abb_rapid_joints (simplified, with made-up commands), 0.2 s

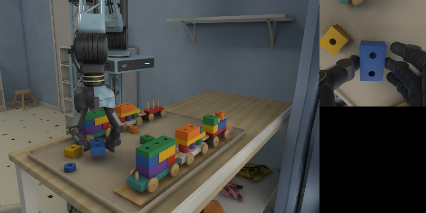R joints 55 53 8 82 -8 45 -98, 558 -600 57, 1 1 -100, 60 80 1, 37, tips 0 -32 177, 30 38 178, 0 28 180, -30 38 178. Torso joints 484. Base. Camera 1096 -1062 357, -54 80 -26, 82 57 2
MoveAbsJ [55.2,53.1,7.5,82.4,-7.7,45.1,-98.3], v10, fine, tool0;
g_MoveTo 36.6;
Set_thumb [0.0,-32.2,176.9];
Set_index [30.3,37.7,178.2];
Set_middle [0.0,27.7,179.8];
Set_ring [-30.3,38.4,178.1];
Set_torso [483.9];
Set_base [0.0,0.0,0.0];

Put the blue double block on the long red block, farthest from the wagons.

MoveAbsJ [53.8,47.5,7.0,88.6,-6.5,44.4,-94.0], v300, fine, tool0;
g_MoveTo 21.6;
Set_thumb [0.0,-22.8,174.4];
Set_index [30.3,38.2,178.3];
Set_middle [0.0,10.7,174.9];
Set_ring [-30.3,39.0,178.2];
